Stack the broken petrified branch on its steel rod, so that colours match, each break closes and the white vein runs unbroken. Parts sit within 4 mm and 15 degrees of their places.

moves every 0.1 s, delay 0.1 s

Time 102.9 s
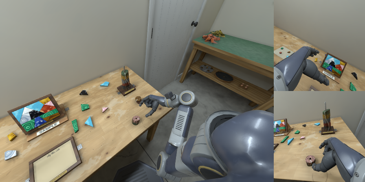C548 R512625327437569465456504590042t515508624i515586625m506544574r490540566l479539560e536635264 L374578269511564576599500486096t515512623i521394624m504394625r487393622l472396602e407617196 E479548

hold
R501500499
hold
R500501499
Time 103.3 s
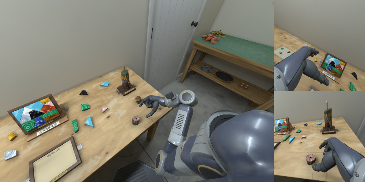C548 R512625326437569465455504589042t515508624i515586625m506544574r490540566l479539560e536635265 L374578269511564576599500486096t515512623i521394624m504394625r487393622l472396602e407617196 E479548

R497505497
R493511495
R489516493501500500500
R487518492e559496468
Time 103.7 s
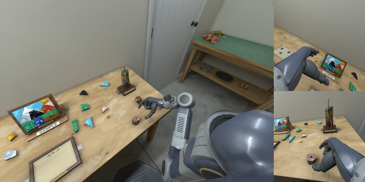C548 R509630325438570465454504589042t515508624i515586625m506544574r490540566l479539560e548635256 L374578269511564576599500486096t515512623i521394624m504394625r487393622l472396602e407617196 E479548

R489516492e550493476
R490514493e535492484
R491513494e524493488
R492512495t500504500i500496500e518494490
